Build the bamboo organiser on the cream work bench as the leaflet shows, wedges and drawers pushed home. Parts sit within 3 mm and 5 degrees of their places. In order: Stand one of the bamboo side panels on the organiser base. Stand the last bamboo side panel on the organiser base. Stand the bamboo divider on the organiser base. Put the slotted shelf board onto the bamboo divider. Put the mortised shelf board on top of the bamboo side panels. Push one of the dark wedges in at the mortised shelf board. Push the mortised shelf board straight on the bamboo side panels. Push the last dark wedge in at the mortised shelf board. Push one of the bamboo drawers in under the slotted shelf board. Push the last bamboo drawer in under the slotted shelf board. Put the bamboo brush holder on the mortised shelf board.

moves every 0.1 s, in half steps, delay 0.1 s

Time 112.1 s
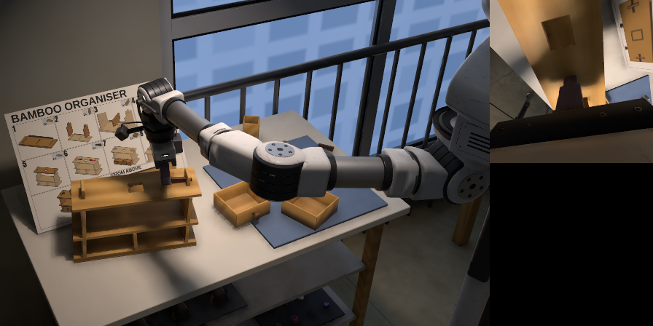C535 R460729556505600502475499597000e518669487

hold
R499504498
R497506499
R498506501499500498500
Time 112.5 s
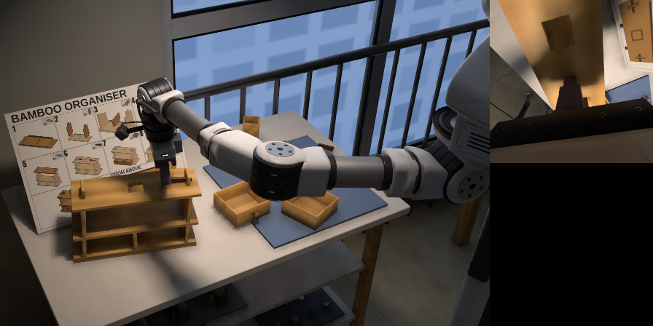C535 R460729556505600502475499597000e518669487

R498504501
hold
R497506499
R496506500
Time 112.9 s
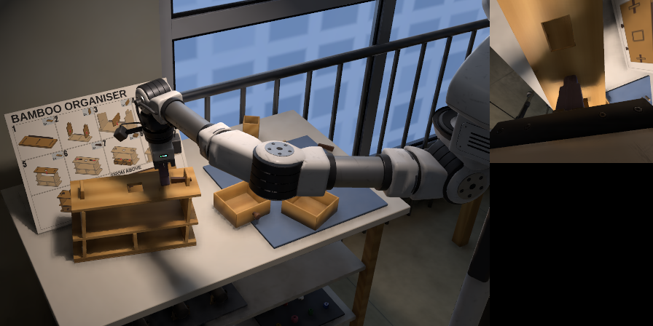C535 R460729556506600502475500597000e518669488

R493506498
R493504498
R493504498
R493504498
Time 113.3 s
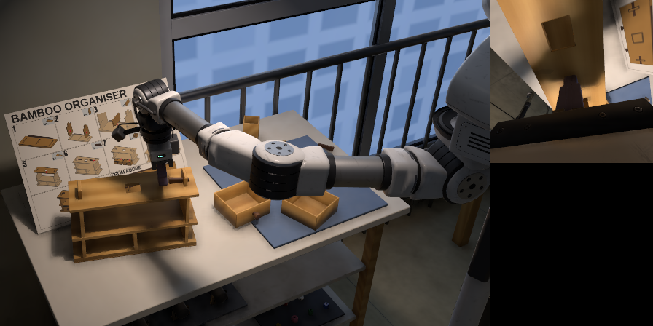C535 R458729555506600502475500597000e518669489

R493506498
R493504498
R496504500
hold
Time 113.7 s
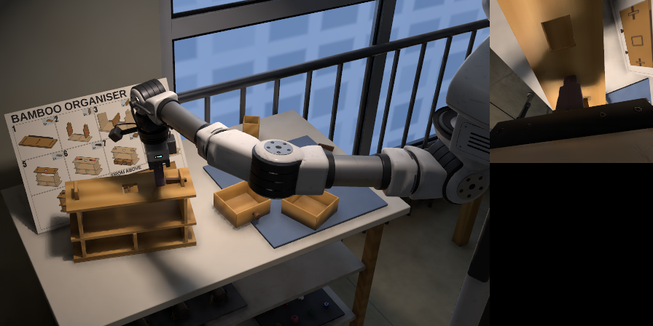C535 R457729555506600502475500597000e518670490

R500502500
R500500500
R498496501
hold
R500498500
hold
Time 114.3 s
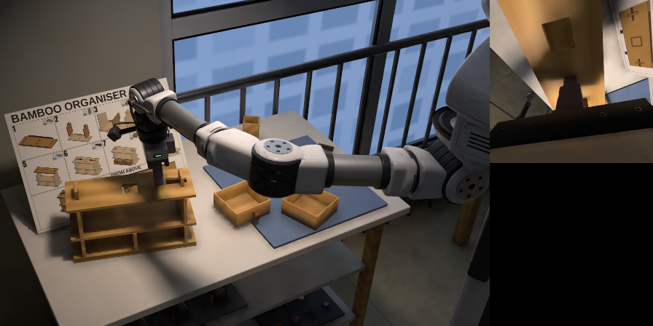C535 R457729555506600502475500597000e518669490

hold
R504500500
R510500503
R511498502
R512498504
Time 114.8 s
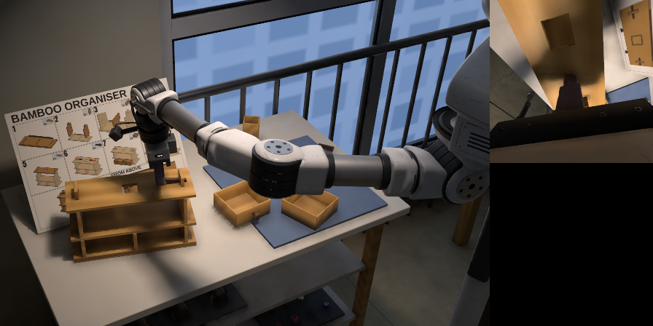C535 R458729555506600502475500597000e518669489

R512498504
R510500503
R507500502
R507500502
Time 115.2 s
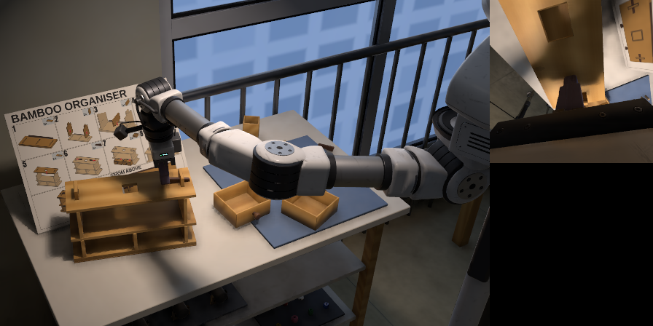C535 R461728556506600502475500597000e518669487

hold
hold
hold
R495496498
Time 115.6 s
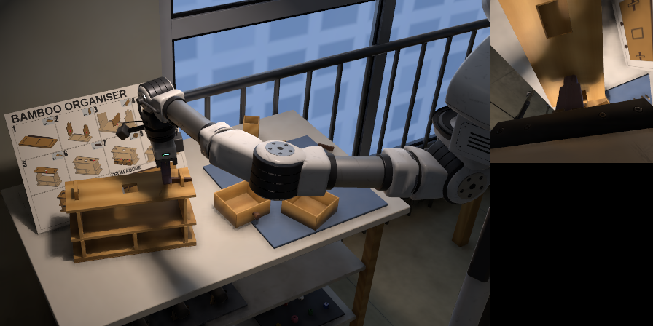C535 R461728556506600502475500597000e518669487

R490490497
R490470497
R496454500
R498452501
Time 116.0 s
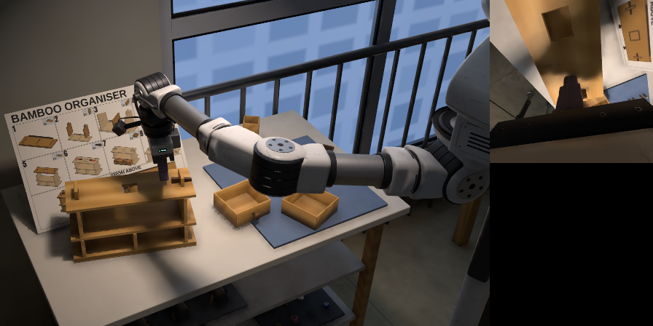C535 R459722555506600502475500597000e518666488

R498462501
R497480499
R500494500
hold
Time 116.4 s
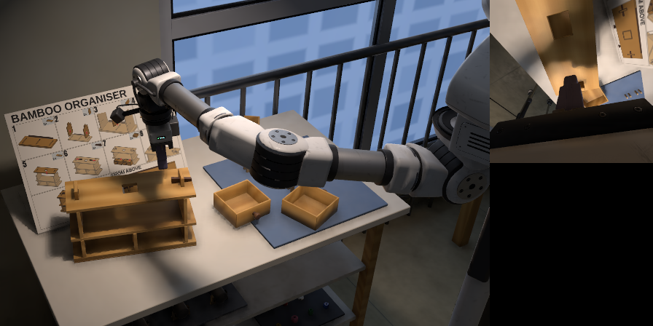C535 R459717555506600502475500597000e518663489

hold
R512490510501502502522
R528482524502504506500
R549484539503506507500e504494483
R565494554504508509500
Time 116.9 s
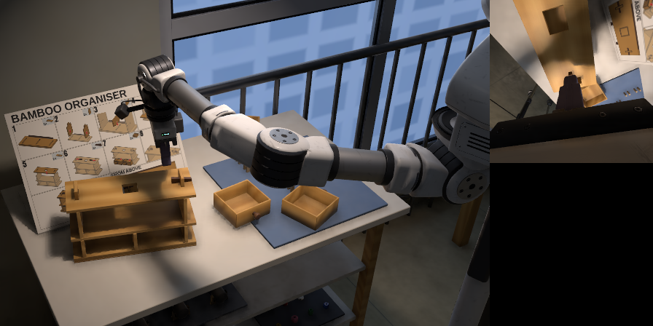C535 R464715559503600503477498597000e519662487

R578504565502510510500
R584510569502512512500
R584516569502512512500
R584518569502510510500
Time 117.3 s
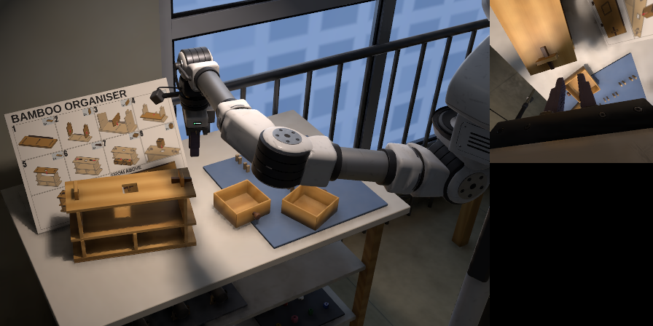C535 R481716572495600505485495599022e520660487

R584520571502510510500
R584522569502510512500
R584522569502512512500
R584524569502512512500
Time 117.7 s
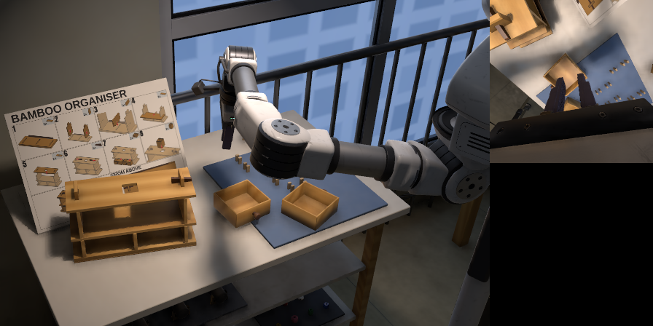C535 R499721587486599507494492600022e519659494

R583526567502510512500
R583528567502510512500
R583528567500510511500
R584528569500512511500e501510583
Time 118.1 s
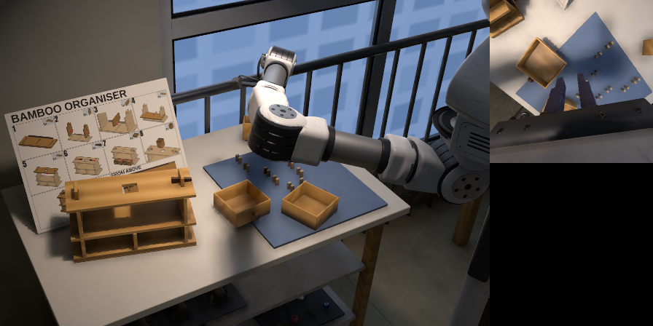C535 R520727603477597509504491600022e518658509

R584530569501512513500
R583530567501510513500
R580530566501510513500
R580532566501510513500
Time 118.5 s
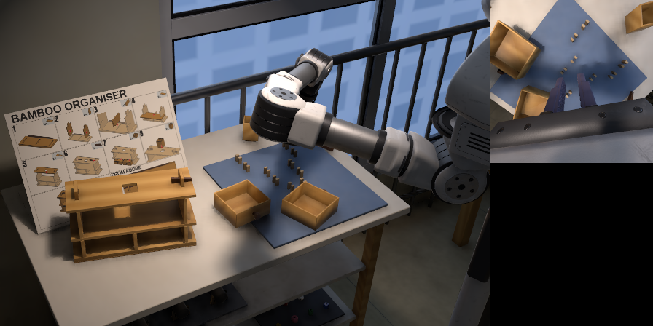C535 R539734618469594512512492599022e521661529

R581534568501510513500
R581536568499510513500
R580536566499510513500
R582538565500510511500
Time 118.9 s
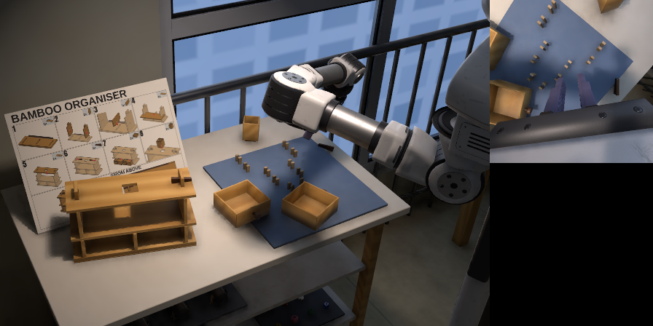C535 R554740630462591513520494598022e530664551

R580542564499510513500
R577544563499510513500
R571548557498510511500
R556548547500508511500
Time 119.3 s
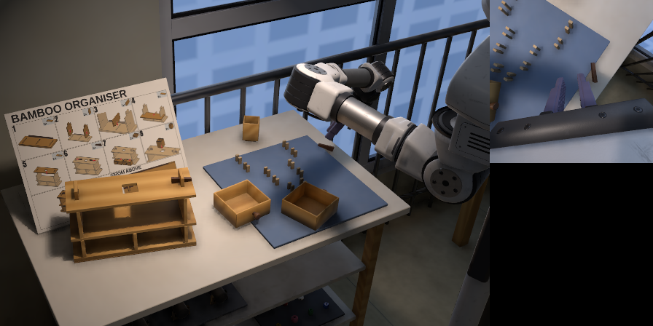C535 R572750644454588515527497596022e544671570

R541542534501506508500
R525530521500504504500
R512516508
hold
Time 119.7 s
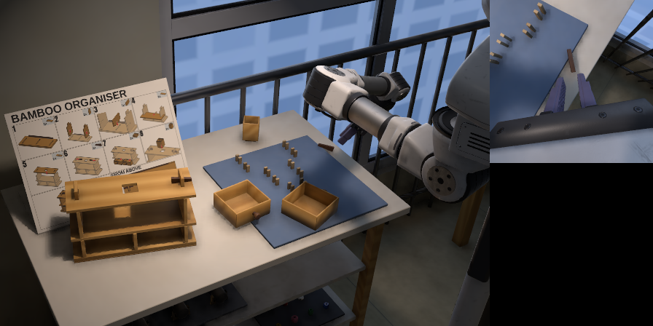C535 R579758650450585516531500595022e552676577

R500500500
hold
R498500501
R493510503501502502500
R484522504501504502500
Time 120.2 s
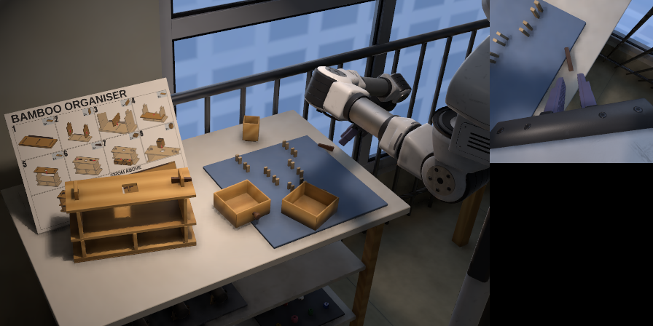C535 R579758650450585517531499595022e552676577

R481530505500504500500
R477534507
R481530505
R487524505
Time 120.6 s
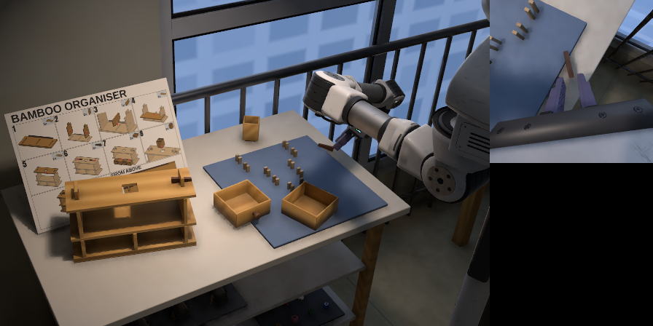C535 R575765651450585518533499594022e551680576

R493514503
hold
hold
R500498500500500500478
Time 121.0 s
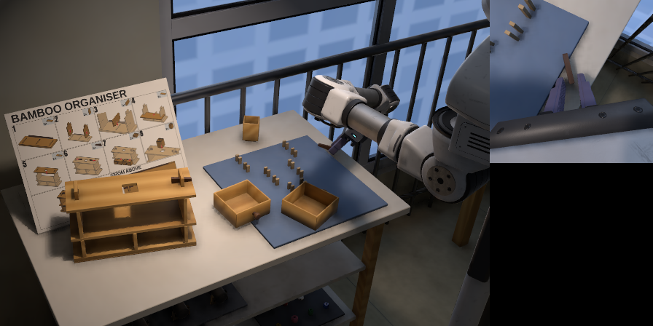C535 R574767652450585518533499594022e551681576

hold
R500500500
hold
hold
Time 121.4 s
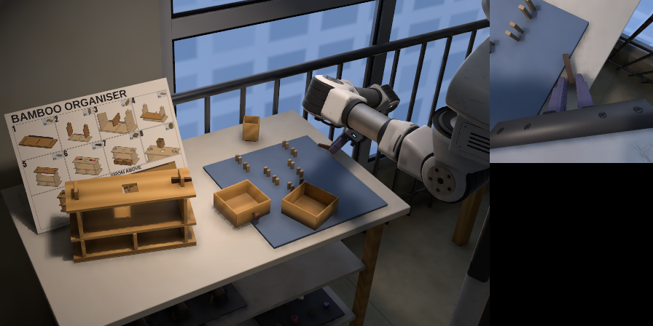C535 R574767652450585518533499594007e551681576

hold
hold
hold
R499482498
R493462494499498498500
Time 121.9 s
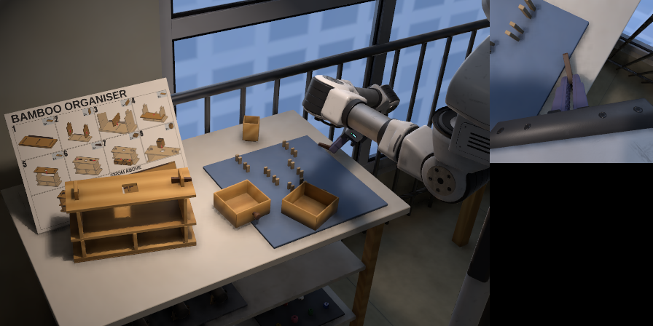C535 R574766652450585518533499594007e551680576

R477444483501496497500
R458436469500494496500
R441438456500492496500
R429444448500490496500
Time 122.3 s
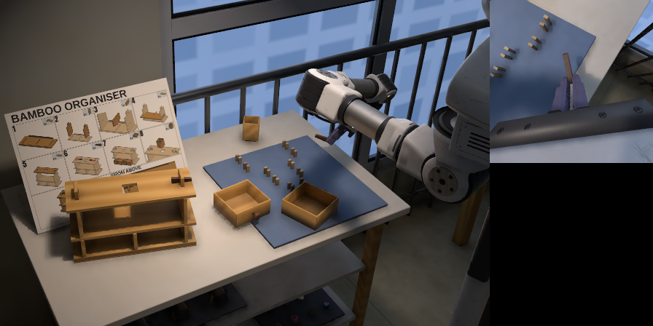C535 R567755647452586517530498595007e542672568

R420452442499490496500
R417458439499490496500
R417464439499490496500
R417466439500490496500e459468419
